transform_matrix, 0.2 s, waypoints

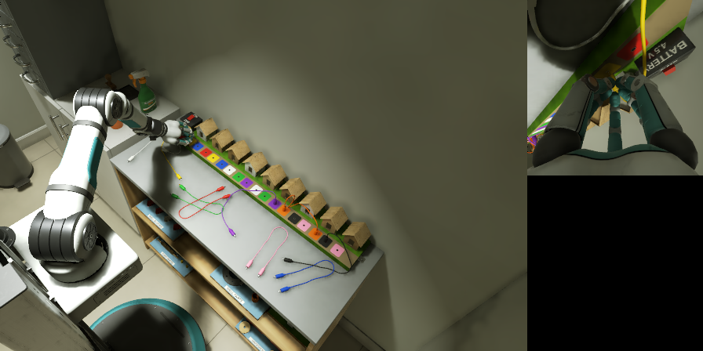R 710 370 64, 73 -11 -67, 66 -14 74, 11, tips 0 -13 147, 13 -4 147, 8 11 147, -9 11 147, -13 -4 147. Base. Camera 17 -603 1203, 51 39 -77, 66 -75 6
matrix: 0.173 0.658 0.733 0.710 0.984 -0.141 -0.105 0.370 0.034 0.740 -0.672 0.064; gripper: 0.011; thumb: 0.000 -0.013 0.147; index: 0.013 -0.004 0.147; middle: 0.008 0.011 0.147; ring: -0.009 0.011 0.147; little: -0.013 -0.004 0.147
base: 0.000 0.000 0.000

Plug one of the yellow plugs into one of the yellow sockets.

matrix: 0.170 0.593 0.787 0.705 0.985 -0.134 -0.112 0.372 0.039 0.794 -0.606 0.060; gripper: 0.000; thumb: 0.000 -0.014 0.146; middle: 0.000 0.011 0.143; ring: 0.001 0.009 0.143
